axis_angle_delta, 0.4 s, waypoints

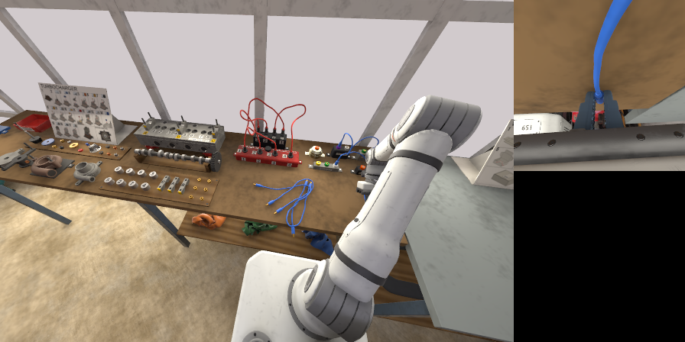R 410 -246 16, -66 -8 -75, 12 -99 0, 11. Base. Head 10 50. Camera -1 163 672, 63 11 -77, 17 -98 0

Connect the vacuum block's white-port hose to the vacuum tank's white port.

position: 0.7 0.2 3.4; rotation: 0.15 -0.91 0.39 5.2; gripper: 0.0
base: 0.0 0.0 0.0
head: -0.1 0.0
